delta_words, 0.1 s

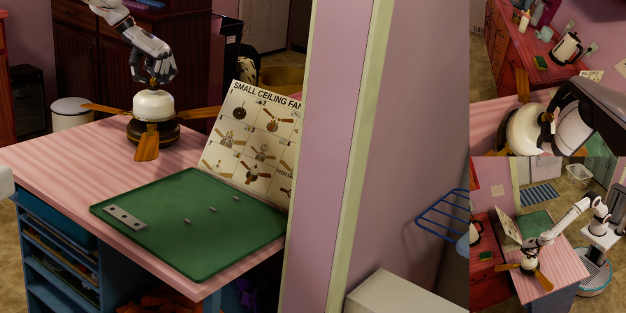R -218 576 1726, 0 100 1, 100 0 -5, 10, tips 25 44 154, 25 86 156, 9 64 89, -14 61 80, -31 60 72. Base. Camera 765, 2 42 91, 100 -6 0

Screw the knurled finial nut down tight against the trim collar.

R left 1 tipnear 1 cw 20 close 10t500505498i500495498m500500500r500500500l501500500 B500500500
